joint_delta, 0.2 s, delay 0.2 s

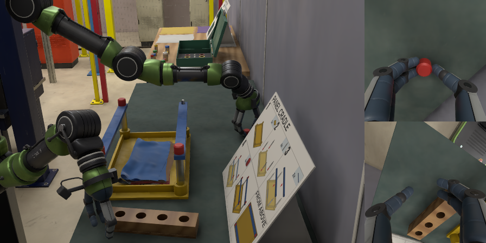R joints 20 -3 130 -21 -92 -153, 421 -385 78, 0 0 -100, -59 81 0, 41, tips 0 -30 145, 12 29 147, -12 29 146. L joints -2 51 38 -23 -55 -142, 799 237 22, 0 0 -100, 88 48 0, 21, tips 0 19 146, 12 -19 147, -12 -19 147. Torso joints 597. Base. Camera 671 -1145 668, -7 91 -40, 100 6 -4

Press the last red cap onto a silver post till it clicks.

R500500500500500500501t500500500i500500500m500500500 L500500500500500500480t500475488i500518492m500520492
